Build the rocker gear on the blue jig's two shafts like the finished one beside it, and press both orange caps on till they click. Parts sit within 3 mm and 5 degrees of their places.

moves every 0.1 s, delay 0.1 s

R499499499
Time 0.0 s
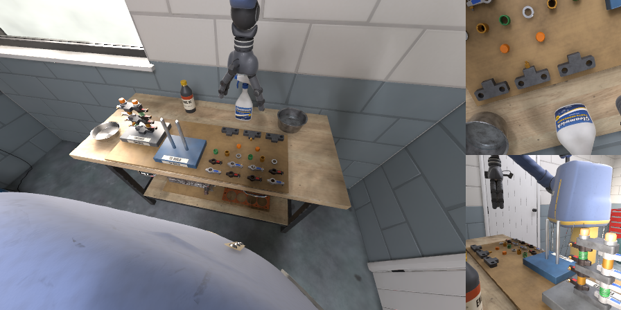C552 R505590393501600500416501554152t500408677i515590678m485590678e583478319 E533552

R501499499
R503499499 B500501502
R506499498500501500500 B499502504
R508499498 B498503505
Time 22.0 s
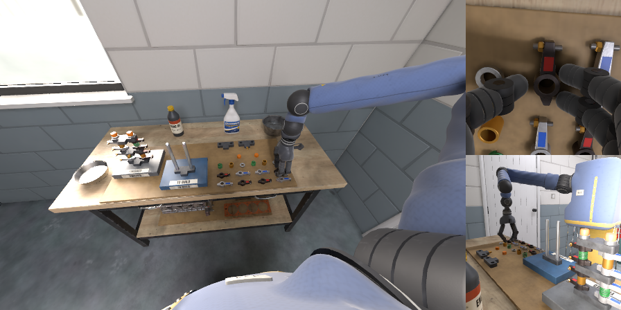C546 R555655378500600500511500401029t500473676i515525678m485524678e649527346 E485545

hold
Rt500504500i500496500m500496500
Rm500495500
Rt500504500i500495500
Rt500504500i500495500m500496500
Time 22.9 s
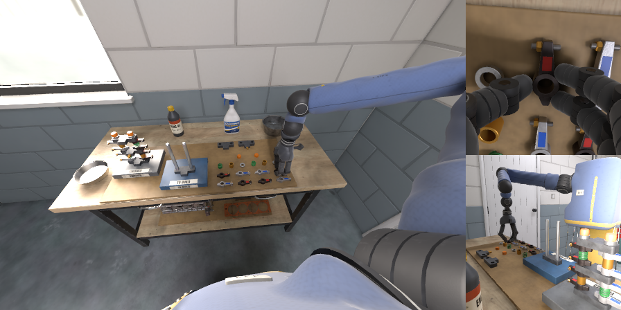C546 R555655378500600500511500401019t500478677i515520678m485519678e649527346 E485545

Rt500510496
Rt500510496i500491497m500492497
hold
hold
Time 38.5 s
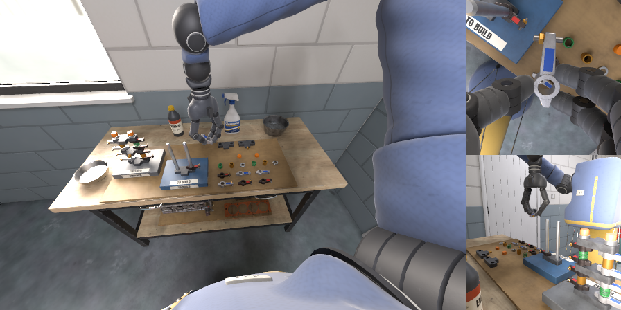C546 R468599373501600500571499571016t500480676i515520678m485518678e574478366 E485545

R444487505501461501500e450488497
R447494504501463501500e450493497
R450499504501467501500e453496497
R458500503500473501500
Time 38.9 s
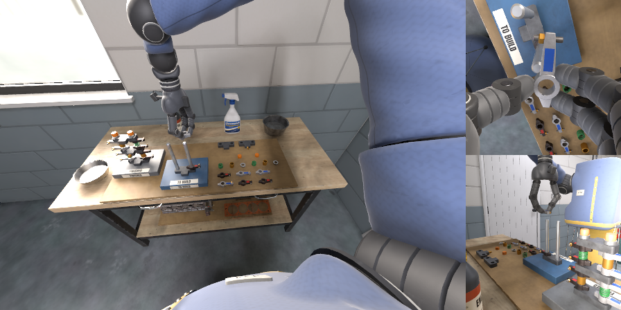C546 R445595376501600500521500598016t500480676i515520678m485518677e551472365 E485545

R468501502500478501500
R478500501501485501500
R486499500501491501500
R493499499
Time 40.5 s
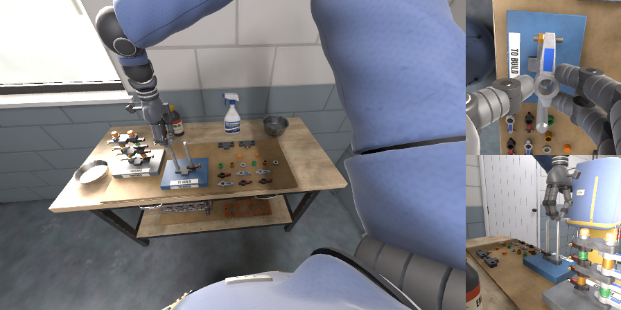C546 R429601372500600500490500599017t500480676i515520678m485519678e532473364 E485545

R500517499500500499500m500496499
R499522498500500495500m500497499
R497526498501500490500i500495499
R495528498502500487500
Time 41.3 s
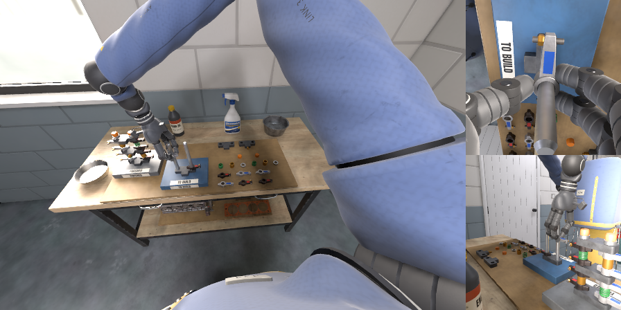C546 R429623371525597502490500600017t500480676i515520678m485519678e506483362 E485545

R499531498501500492500
R499530498
R500527498
R500520498
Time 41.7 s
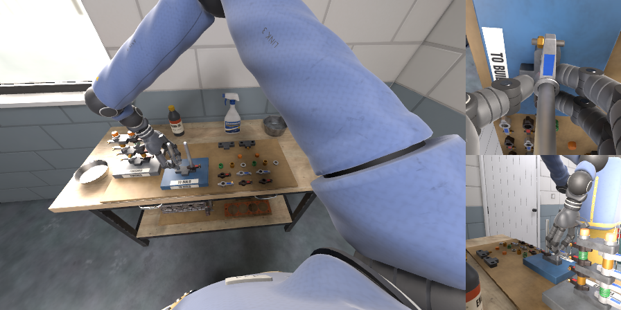C546 R429636371534594503490500600017t500480676i515520678m485520678e492492361 E485545

R500513498t500503499i500497499
R500506498t500501500i500499500m500499500
Rt500499500i500501500m500501500
R500500498t500498500i500502500m500502500
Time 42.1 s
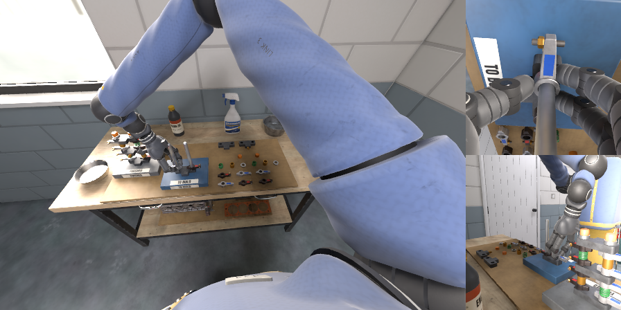C546 R429642371534594503490500600018t500479676i515520678m485520679e490496362 E485545

Rt500496500i500503501m500503500
Rt500495500i500505501m500504500
hold
Rt500498500i500505501
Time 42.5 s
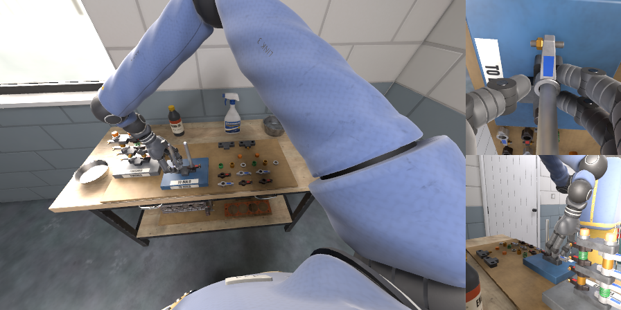C546 R429642371534594503490500600025t500475676i515522677m485524679e490496363 E485545

Ri500505501
Ri500506501
Ri500506501
hold
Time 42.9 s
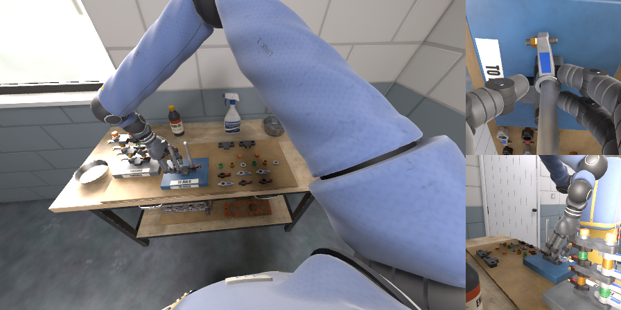C546 R429642371534594503490500600029t500474676i515525678m485525679e490496363 E485545

Ri500500501
Ri500498500
Rt500499500m500500499
R500498499
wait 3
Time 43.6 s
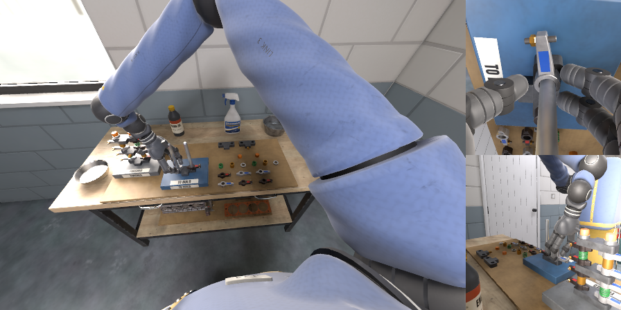C546 R429642371534594503490500600030t500473676i515526678m485525678e490496362 E485545

Rt500495500i500505500m500505500
hold
Ri500504500
hold
R497499499500499501500
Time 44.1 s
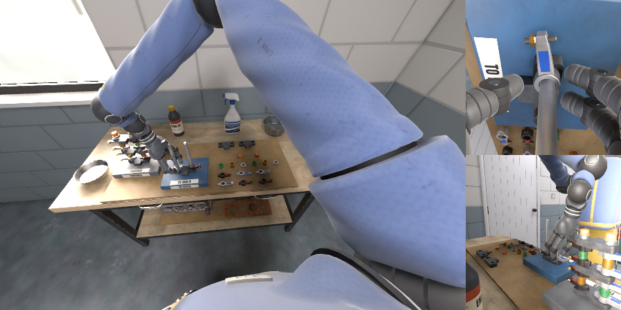C546 R429642371534594503490500600039t500468676i515530678m485530678e490496362 E485545

R492500498500496504500
R488501496500494507500
R485501494499493509500
R482502494498492510500
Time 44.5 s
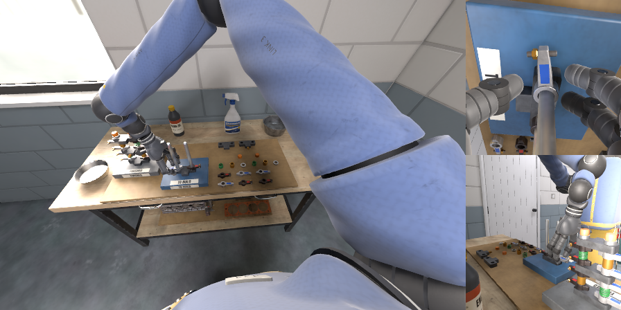C546 R425642370527596505484500599040t500468676i515530678m485530678e492496363 E485545

R482502495498492510500
R486502498498497508500
R492500503499505505500
R497500506500510502500
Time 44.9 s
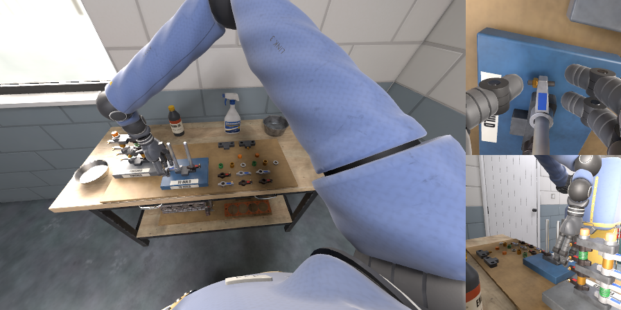C546 R418644370515599503477500597040t500468676i515530678m485530678e497497367 E485545

R499499506500511500500
R499499504500508500500
hold
hold
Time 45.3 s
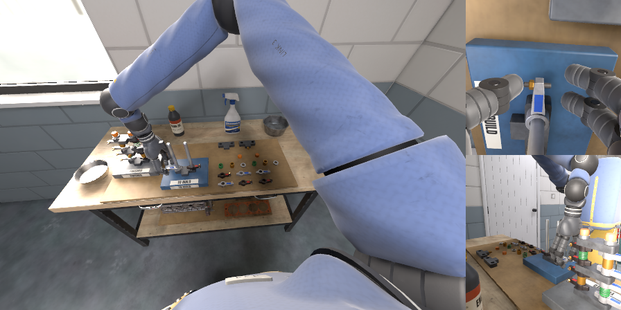C546 R417644372514599502490500600040t500468676i515530678m485530678e499500368 E485545

hold
R499491498
R499481498e501488495
R500467497
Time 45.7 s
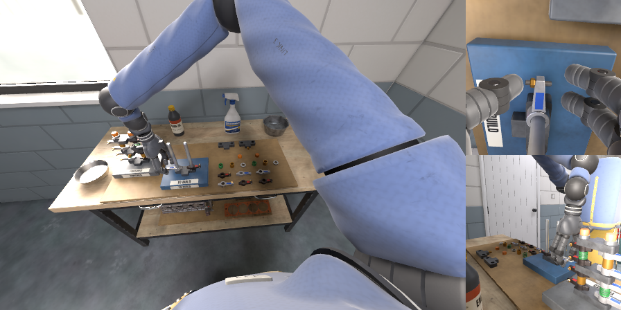C546 R417641372514599502490500599040t500468676i515530678m485530678e500499368 E485545

R500456496
R500447497499500504500
R501443499499500508500
R502441500499500509500
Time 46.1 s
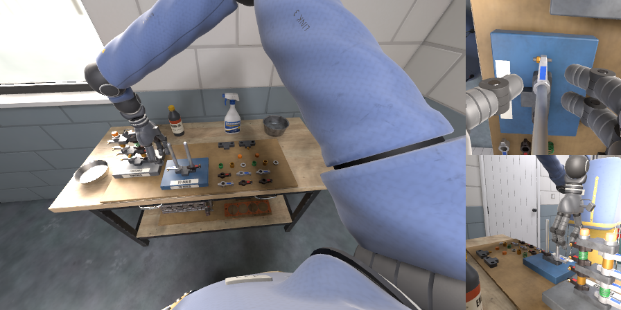C546 R418622371510600501490500599040t500468676i515530678m485530678e506487365 E485545

R503442500499501508500
R509447500499502505500
R519456502499504501500t500504500i500496500m500496500
R535474506499508499500t500505500i500495500
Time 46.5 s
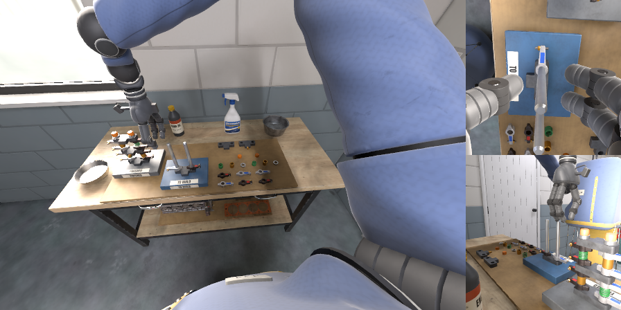C546 R420598372499600501492499600040t500468676i515530678m485530678e523475363 E485545

R549492509500511499500i500495500m500496500e547496505
R557501511500512500500t500501500i500499500m500500501e552501506
R557502511499512500500t500503499i500497499m500498499e552503506
R554510510499513499500t500502500i500498500m500497500e548509507
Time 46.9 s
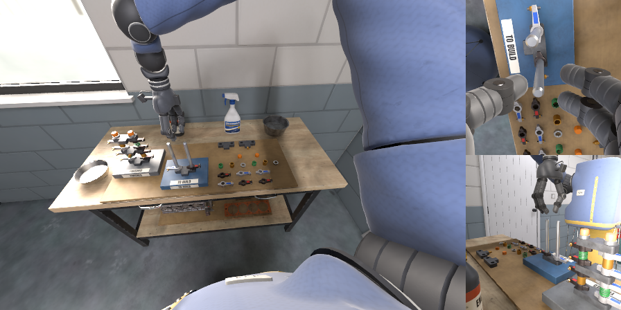C546 R442595376499600500508500600031t500473676i515526678m485527678e544471364 E485545

R548521508500513499500t500502500i500498500m500498500
R538535506500513499500t500504499i500497499m500497499
R530545505500513499500t500501500i500499500m500499500
R526552504500512499500t500503499i500497499m500497499
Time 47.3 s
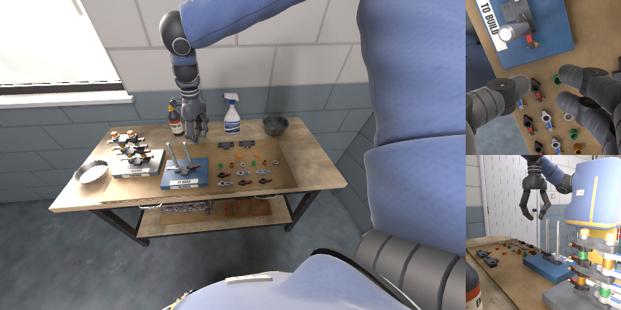C546 R461606380500600500528500596025t500476676i515523677m485524677e562477368 E485545

R523551504500512499500t500499500i500500501m500500501e513532516
R523551503500512500500t500499501i500501501e513532515
R523550502501512500500t500498501e514534514
R521546503501511500500e513533513
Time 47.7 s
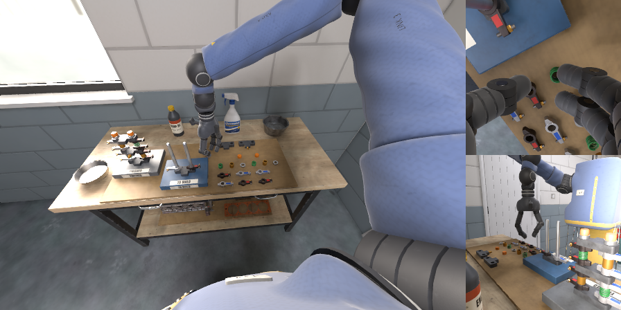C546 R472630382500600499545500589025t500476676i515523678m485523678e568492375 E485545

R516540503500509500500e510530511
R510528501500506500500
R506518500501504500500
R503507499
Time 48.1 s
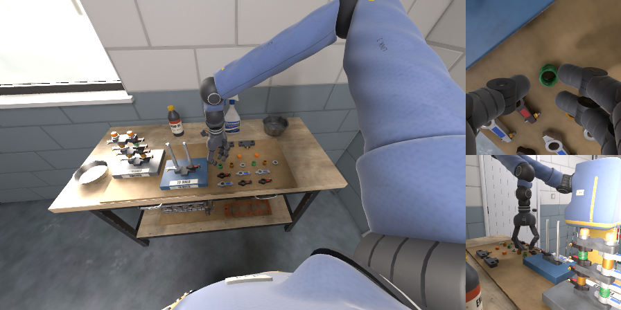C546 R479646383500600499555500583026t500475676i515523678m485524678e572504379 E485545

hold
hold
hold
R499503499
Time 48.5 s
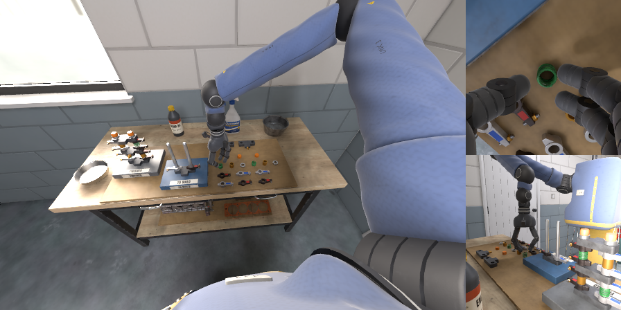C546 R479647384500600500556500583026t500475676i515523678m485524678e573505380 E485545

R499508499
R499510499
R499510499
R499509499
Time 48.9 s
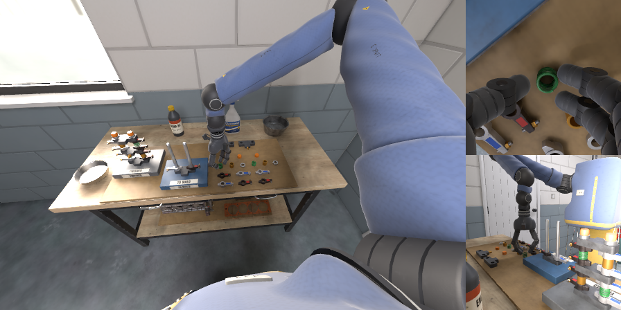C546 R479651384500600500556500583026t500475676i515523678m485524678e572507380 E485545

R500508499
R500504499
hold
hold
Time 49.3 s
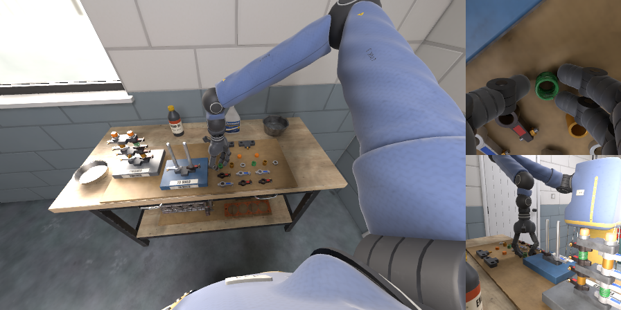C546 R479654384500600500556500583026t500475676i515523678m485524678e572510381 E485545

Rt500505500i500494500m500495500
hold
Ri500494500m500494500
Rt500505500i500495500m500494500
Rt500503499i500497499m500497499
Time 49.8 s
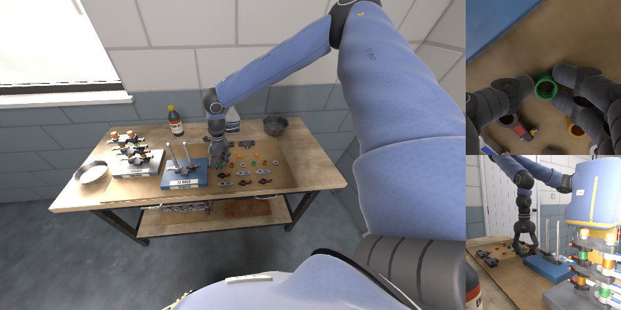C546 R479654384500600500556500583017t500479677i515518679m485519679e572510381 E485545

Rt500511495i500491496m500492496
Rt500519492i500486494m500486494
Rt500519491m500485493
Ri500487495m500484494
